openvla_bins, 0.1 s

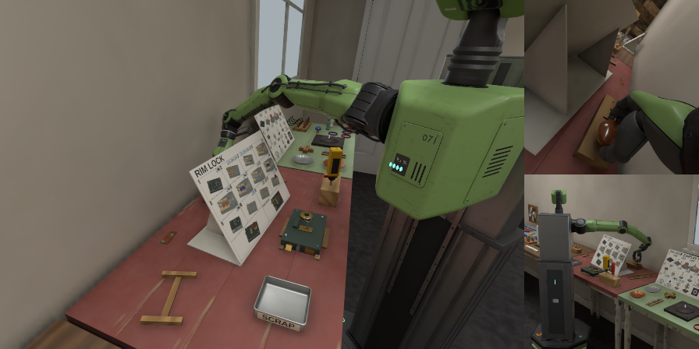R -157 -14 1045, -4 89 46, -37 41 -83, 44, tips 15 17 124, 24 75 125, 6 75 125, -10 42 56. Base. Camera 550, 3 -89 -45

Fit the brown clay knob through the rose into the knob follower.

128 121 125 128 128 128 77 128 128 128 128 128 128 128 128 128 128 128 128 128 128 128
